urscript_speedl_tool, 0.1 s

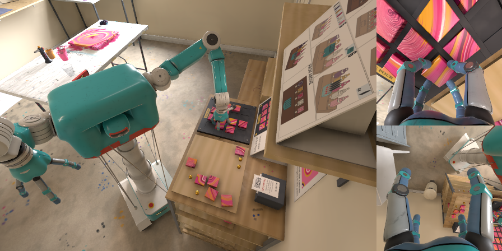R -422 513 237, 1 100 1, 83 -1 56, 126, tips 0 -73 123, 72 0 123, 0 72 123, -72 0 123. L 156 882 742, 5 100 3, 94 -4 -35, 45, tips 0 29 123, 29 0 123, 0 -29 122, -30 0 123. Base. Camera 1781, -3 76 64, 100 4 0

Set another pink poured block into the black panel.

speedl(in_tool([0.000, 0.000, 0.000, 0.00, 0.00, 0.00]), a=5) # right
rq_move(0) # right
set_thumb([0.000, 0.000, 0.000]) # right
set_index([0.000, 0.000, 0.000]) # right
set_middle([0.000, 0.000, 0.000]) # right
set_ring([0.000, 0.000, 0.000]) # right
speedl(in_tool([-0.002, -0.001, 0.018, 0.00, 0.00, 0.00]), a=5) # left
rq_move(193) # left
set_thumb([0.000, 0.000, 0.000]) # left
set_index([0.000, 0.000, 0.000]) # left
set_middle([0.000, 0.000, 0.000]) # left
set_ring([0.000, 0.000, 0.000]) # left
set_base([0.000, 0.000, 0.00])
